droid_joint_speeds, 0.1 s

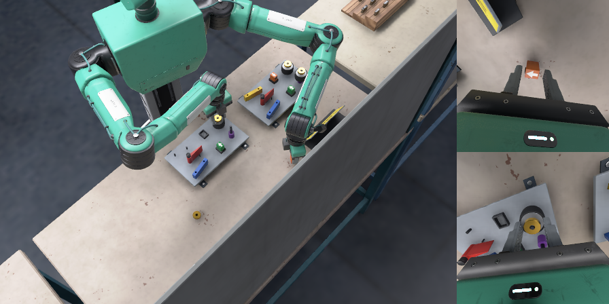R joints 97 0 -102 119 -91 77 112, 321 95 944, 1 0 -100, -11 99 0, 38. L joints 72 50 -79 102 78 -90 120, 582 266 903, 0 0 -100, 93 -36 0, 38. Torso joints 640. Camera 1210 -255 2420, -44 19 -88, 48 87 -6

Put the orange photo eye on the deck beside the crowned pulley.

[0.00, 0.00, 0.00, 0.00, 0.00, 0.00, 0.00, 0.66, -0.07, -0.01, -0.02, -0.02, -0.06, 0.07, -0.01, 0.65, 0.001]
